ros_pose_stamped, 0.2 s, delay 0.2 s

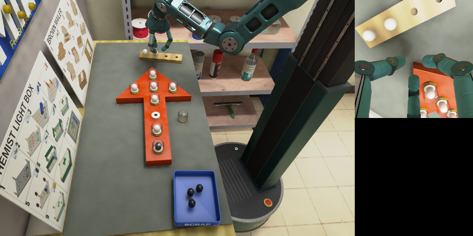R 410 -366 115, 0 1 -100, -21 98 1, 29, tips 0 -23 152, 20 12 153, -20 11 153. Base. Camera 678 545 751, -26 -60 -76, -94 33 6
pose: {position: {x: 0.4095, y: -0.3656, z: 0.1147}, orientation: {x: 0.104, y: -0.995, z: -0.003, w: 0.001}}
gripper: {position: 0.0294}
thumb: {thumb_x: 0.0000, thumb_y: -0.0230, thumb_z: 0.1524}
index: {index_x: 0.0201, index_y: 0.0116, index_z: 0.1526}
middle: {middle_x: -0.0198, middle_y: 0.0114, middle_z: 0.1527}
base: {forward: 0.0000, left: 0.0000, turn_left: 0.000}

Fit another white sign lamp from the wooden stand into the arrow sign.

pose: {position: {x: 0.4010, y: -0.4311, z: 0.0940}, orientation: {x: 0.026, y: -1.000, z: 0.002, w: 0.000}}
gripper: {position: 0.0296}
thumb: {thumb_x: 0.0000, thumb_y: -0.0231, thumb_z: 0.1524}
index: {index_x: 0.0202, index_y: 0.0111, index_z: 0.1526}
middle: {middle_x: -0.0198, middle_y: 0.0117, middle_z: 0.1528}
